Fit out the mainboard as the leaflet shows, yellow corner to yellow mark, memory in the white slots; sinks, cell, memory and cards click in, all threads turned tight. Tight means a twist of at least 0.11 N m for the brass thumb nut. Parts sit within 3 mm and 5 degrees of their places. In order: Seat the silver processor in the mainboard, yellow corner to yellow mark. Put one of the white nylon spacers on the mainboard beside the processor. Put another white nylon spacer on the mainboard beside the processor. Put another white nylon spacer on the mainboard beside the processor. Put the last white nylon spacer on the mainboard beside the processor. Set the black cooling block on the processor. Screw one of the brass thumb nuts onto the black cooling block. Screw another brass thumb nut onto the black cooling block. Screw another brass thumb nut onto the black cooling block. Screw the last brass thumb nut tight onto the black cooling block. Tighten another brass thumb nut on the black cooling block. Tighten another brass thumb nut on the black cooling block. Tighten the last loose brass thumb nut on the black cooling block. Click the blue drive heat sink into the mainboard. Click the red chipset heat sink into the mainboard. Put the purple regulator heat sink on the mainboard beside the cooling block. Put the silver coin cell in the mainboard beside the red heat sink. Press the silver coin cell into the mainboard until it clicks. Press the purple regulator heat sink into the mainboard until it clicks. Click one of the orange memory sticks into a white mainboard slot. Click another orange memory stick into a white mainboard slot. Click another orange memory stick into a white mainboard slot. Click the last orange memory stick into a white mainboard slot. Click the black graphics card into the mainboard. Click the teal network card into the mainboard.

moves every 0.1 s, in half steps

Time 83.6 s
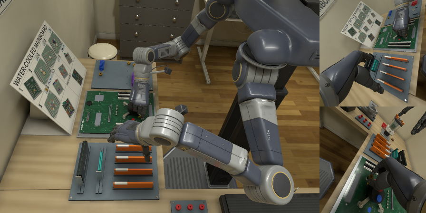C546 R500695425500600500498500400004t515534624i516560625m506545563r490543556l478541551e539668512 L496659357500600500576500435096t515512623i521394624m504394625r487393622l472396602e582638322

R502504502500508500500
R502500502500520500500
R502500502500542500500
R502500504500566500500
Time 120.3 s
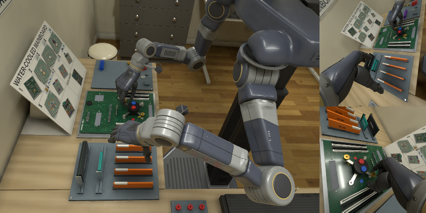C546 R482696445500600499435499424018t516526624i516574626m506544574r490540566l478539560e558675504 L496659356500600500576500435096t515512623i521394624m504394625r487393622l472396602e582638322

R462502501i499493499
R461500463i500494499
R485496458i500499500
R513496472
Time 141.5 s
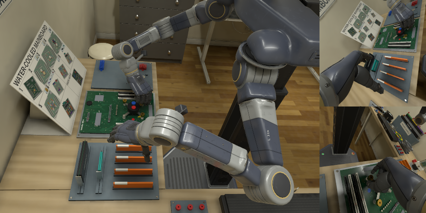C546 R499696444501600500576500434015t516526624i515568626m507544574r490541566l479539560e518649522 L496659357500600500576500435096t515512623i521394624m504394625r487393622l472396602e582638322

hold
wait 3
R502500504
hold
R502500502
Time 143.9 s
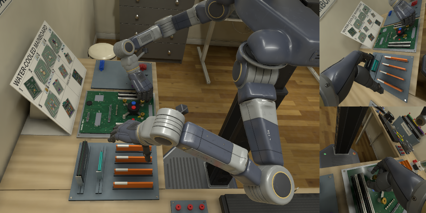C546 R499696449500600500575500434014t517527624i515568626m507544574r490541566l479539560e521649525 L496659357500600500576500435096t515512623i521394624m504394625r487393622l472396602e583638322

R472500489t499499500
R477498477t498498500
R475498473
R505500464i499493499
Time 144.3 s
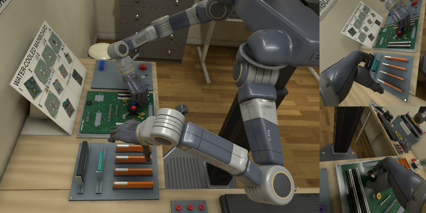C546 R495696444501600500576500435017t515525624i515571626m507544574r490541566l479539560e516647521 L496659357500600500576500435096t515512623i521394624m504394625r487393622l472396602e582638322

R539500461i500493499
R546500485i500498499
R532498515i500501500
R529498527i500501500e519504525
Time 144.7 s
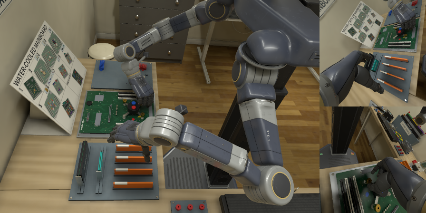C546 R502696442500600500575500434021t510520624i515568625m507544574r490541566l479539560e518649521 L496659357500600500576500435096t515512623i521394624m504394625r487393622l472396602e582638322

R525500529t506505500
R497500538t507509500
R463500543
R459498519t500501500
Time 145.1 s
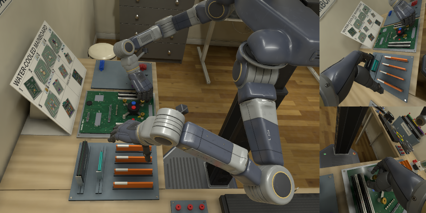C546 R499696449500600500575500434014t516527625i515568625m507544574r490541566l479539560e521649525 L496659357500600500576500435096t515512623i521394624m504394625r487393622l472396602e583638322

R472500489t499499500
R477500475
R475498473
R503500466i499493499
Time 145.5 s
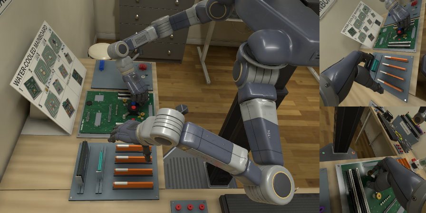C546 R495696444501600500576500435017t516526625i515570626m507544574r490541566l479539560e516647521 L496659357500600500576500435096t515512623i521394624m504394625r487393622l472396602e582638322

R539500461i500493499e498506488
R546500485i500499500
R532498515
R529498525
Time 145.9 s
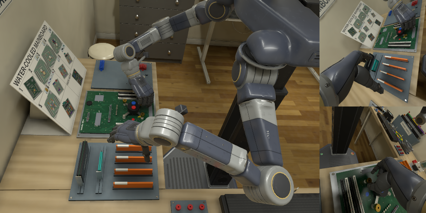C546 R502696442500600500575500434021t510520625i515568625m507544574r490541566l479539560e518649521 L496659357500600500576500435096t515512623i521394624m504394625r487393622l472396602e582638322

R527500523
R500500516t507508499
R472498507t505509499
R472498503t502504499
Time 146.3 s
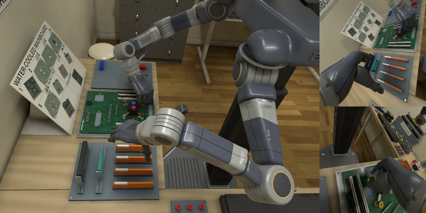C546 R500696445500600500576500434014t517527624i515568625m507544574r490541566l479539560e519649523 L496659357500600500576500435096t515512623i521394624m504394625r487393622l472396602e582638322

Rt499500500
Rt498498500
hold
hold
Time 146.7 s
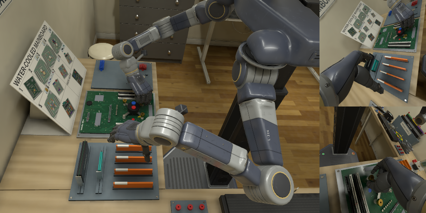C546 R500696445500600500576500435015t515526624i515568625m507544574r490541566l479539560e518649522 L496659357500600500576500435096t515512623i521394624m504394625r487393622l472396602e582638322

hold
R497500522
R493500538
R491498518
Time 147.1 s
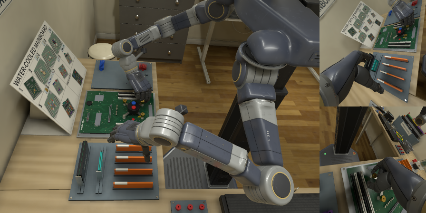C546 R498696449501600500576500434016t515525624i515569626m507544574r490541566l479539560e520649525 L496659357500600500576500435096t515512623i521394624m504394625r487393622l472396602e582638322

R486498488
R477498477
R475500473e473484477
R505500464i500493499
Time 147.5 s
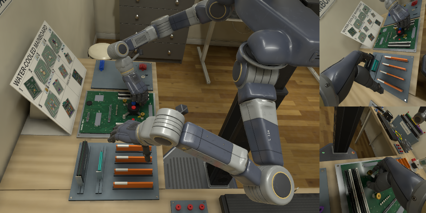C546 R495696444501600500576500435017t515525624i515570626m507544574r490541566l479539560e516647521 L496659357500600500576500435096t515512623i521394624m504394625r487393622l472396602e582638322

R541500461i500494499
R546500485i500499500
R530498515
R529498527i500501500
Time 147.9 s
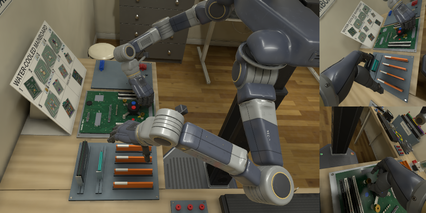C546 R502696441500600500575500434021t509520624i515568625m507544574r490541566l479539560e518649521 L496659357500600500576500435096t515512623i521394624m504394625r487393622l472396602e582638322

R527500529t506505500
R497500538t508509500
R463498543t506509499
R459498519t501502500
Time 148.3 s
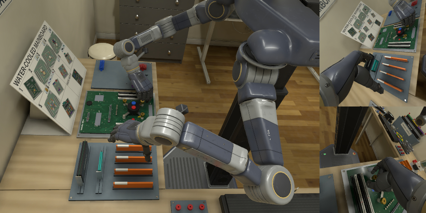C546 R499696449500600500575500434014t517527624i515568625m507544574r490541566l479539560e521649525 L496659357500600500576500435096t515512623i521394624m504394625r487393622l472396602e583638322

R472500489t499499500e476484485
R477500477t498498500
R475500475
R505500466i499493499
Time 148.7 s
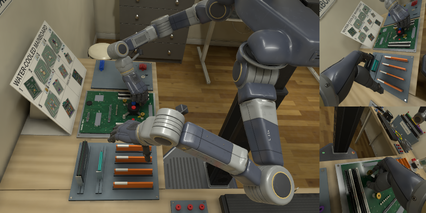C546 R495696444501600500576500435017t515525624i515570625m507544574r490541566l479539560e516647521 L496659357500600500576500435096t515512623i521394624m504394625r487393622l472396602e582638322

R541500459i499494499
R546498483i500499500
R532498515
R529500527
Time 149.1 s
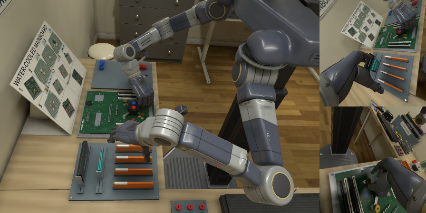C546 R502696441500600500575500434020t507521624i515568625m507544574r490541566l479539560e518649521 L496659357500600500576500435096t515512623i521394624m504394625r487393622l472396602e582638322

R525500531t507504500
R499500542t511508500e509494524
R467498545t509509500
R459498519t502503500
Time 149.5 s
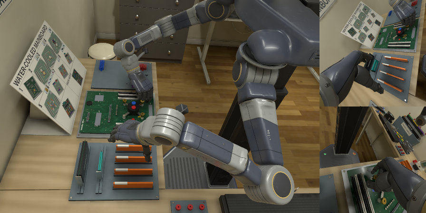C546 R499696449500600500575500434014t518527624i515568625m507544574r490541566l479539560e520648526 L496659357500600500576500435096t515512623i521394624m504394625r487393622l472396602e583638322

R472500487t498499500
R477502475
R473500471i498500500
R501500462
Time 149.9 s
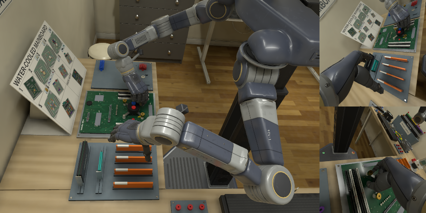C546 R495696444501600500576500435017t515525624i515570626m507544574r490541566l479539560e516647521 L496659357500600500576500435096t515512623i521394624m504394625r487393622l472396602e582638322

R539500459i499494499
R546498483i500498500
R532496515
R529498527e519504527
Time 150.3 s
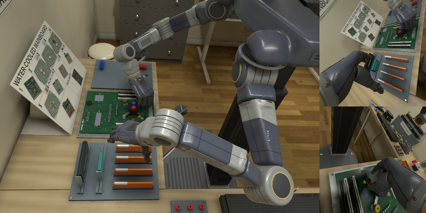C546 R502696441500600500575500434021t508520624i515568626m507544574r490541566l479539560e518649521 L496659357500600500576500435096t515512623i521394624m504394625r487393622l472396602e582638322

R527500527t506504500
R501500518t511508500i500501500
R474498507t509511499
R472498503t504508499
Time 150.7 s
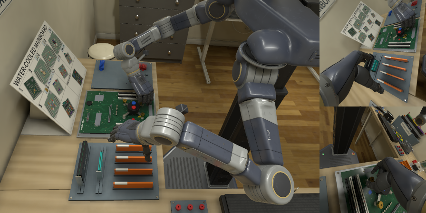C546 R500696444500600500576500434014t517527624i515569626m507544574r490541566l479539560e519649523 L496659357500600500576500435096t515512623i521394624m504394625r487393622l472396602e582638322

Rt500501500
Rt498498501
hold
Rt498498500
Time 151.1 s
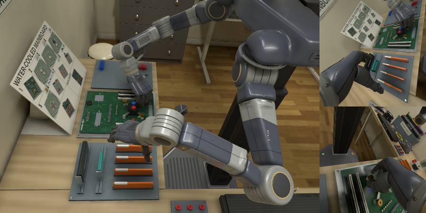C546 R499696444501600500576500435015t516526625i515569626m507544574r490541566l479539560e518648522 L496659357500600500576500435096t515512623i521394624m504394625r487393622l472396602e582638322

hold
R502498502
R502488502
R502474502
R500460504
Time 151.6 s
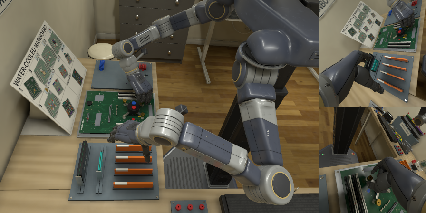C546 R500693444500600500576500434016t515525624i515569626m507544574r490541566l479539560e518647523 L496659357500600500576500435096t515512623i521394624m504394625r487393622l472396602e582638322

R498454512
R491464536500508500500e507484530
R482480567500516500500
R477490589500520500500i500499500
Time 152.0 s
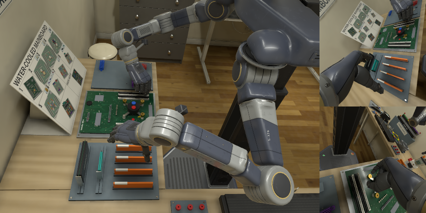C546 R497686452500600500571500430016t515525624i515569626m507544574r490541566l479539560e520645529 L496659357500600500576500435096t515512623i521394624m504394625r487393622l472396602e582638322

R473496599500522500500
R471500603500522500500e546496553
R471500601500522500500e543492549
R471500601502522500500e541492541
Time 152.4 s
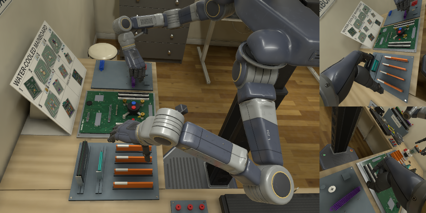C546 R491685474500600499559499419016t515525624i515568626m507544574r490541566l479539560e530645540 L496659357500600500576500435096t515512623i521394624m504394625r487393622l472396602e582638322

R471500601502524500500e537492533
R473500601500524500500e533490529
R473498601500522500500e527488527
R471498601502522500500e521486523
